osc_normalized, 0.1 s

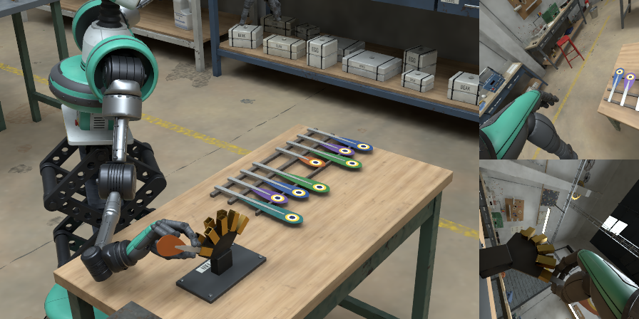R 93 -791 128, 73 -67 -14, 48 35 81, 8, tips 16 36 124, 24 59 125, 6 59 125, -9 40 59, -21 38 54. L 528 17 351, 0 0 -100, -100 0 0, 96, tips 15 12 123, 21 -106 124, 4 -106 125, -13 -107 122, -28 -104 102. Base. Camera -138 -2014 1015, 24 85 -48, 95 -29 -4

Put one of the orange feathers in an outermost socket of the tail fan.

[-0.007, 0.009, 0.004, 0.000, 0.000, 0.000, 0.79, 0.000, 0.000, 0.000, 0.000, 0.000, 0.000, 0.001, 0.007, 0.000, 0.000, 0.000, 0.000, 0.000, 0.000, 0.000, 0.000, 0.000, 0.000, 0.000, 0.000, 0.000, -1.00, 0.000, 0.000, 0.000, 0.000, 0.000, 0.000, 0.000, 0.000, 0.000, 0.000, 0.000, 0.000, 0.000, 0.000, 0.000, 0.000, 0.000, 0.000]
